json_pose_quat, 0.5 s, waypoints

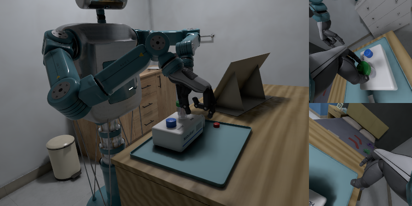R 582 -179 186, 1 13 -99, 99 -10 0, 35, tips 15 13 124, 15 81 125, 7 44 74. L 447 -8 150, 0 1 -100, -36 93 1, 28, tips 13 -17 124, 15 -76 125, 7 -45 63. Base. Camera 783 -710 406, -53 79 -31, 84 53 -8
{"right": {"position": [0.582, -0.179, 0.186], "rotation": [0.044, -0.741, -0.668, -0.049], "gripper": 0.035, "thumb": [0.015, 0.013, 0.124], "index": [0.015, 0.081, 0.125], "middle": [0.007, 0.044, 0.074]}, "left": {"position": [0.447, -0.008, 0.150], "rotation": [0.000, 0.185, -0.983, -0.005], "gripper": 0.028, "thumb": [0.013, -0.017, 0.124], "index": [0.015, -0.076, 0.125], "middle": [0.007, -0.045, 0.063]}, "base": [0.000, 0.000, 0.000]}

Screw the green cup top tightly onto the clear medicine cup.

{"right": {"position": [0.582, -0.179, 0.185], "rotation": [0.047, -0.742, -0.667, -0.052], "thumb": [0.015, 0.012, 0.124], "index": [0.014, 0.081, 0.125]}, "left": {"position": [0.448, -0.007, 0.149], "rotation": [-0.003, -0.258, -0.966, -0.003], "gripper": 0.013, "thumb": [0.017, -0.044, 0.118], "index": [0.019, -0.049, 0.118]}}
